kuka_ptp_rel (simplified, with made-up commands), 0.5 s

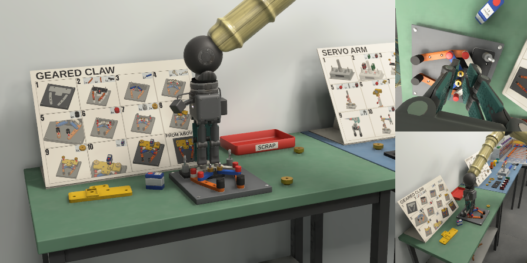R joints 118 17 39 89 -55 -53 -6, 818 -72 832, 0 0 -100, 81 -59 0, 18. Torso joints 569. Base. Camera 55 869 1188, 62 -74 -24, -77 -63 -4

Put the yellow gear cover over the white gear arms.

PTP_REL {A1 -1.76, A2 -3.86, A3 3.44, A4 -8.33, A5 2.97, A6 -5.17, A7 -2.22}
GRIP(87.7)
